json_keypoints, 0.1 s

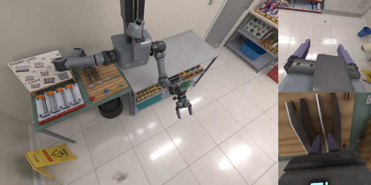R -198 -462 934, 0 0 -100, 20 -98 0, 24. L 674 219 1147, 78 0 -62, 0 -100 0, 94. Base. Camera 851 -274 2075, -46 20 -87, 34 94 4
{"right": {"points": [-197.9, -461.6, 1053.8, -202.5, -440.0, 933.8, -193.8, -483.1, 933.8]}, "left": {"points": [580.4, 219.2, 1221.3, 674.3, 162.1, 1146.6, 674.5, 276.1, 1146.7]}, "base": [0.0, 0.0, 0.000]}

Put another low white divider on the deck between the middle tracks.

{"right": {"points": [-197.9, -461.6, 1034.8, -202.5, -440.0, 914.8, -193.8, -483.1, 914.8]}, "left": {"points": [580.4, 219.5, 1221.2, 674.3, 162.4, 1146.6, 674.4, 276.4, 1146.6]}}
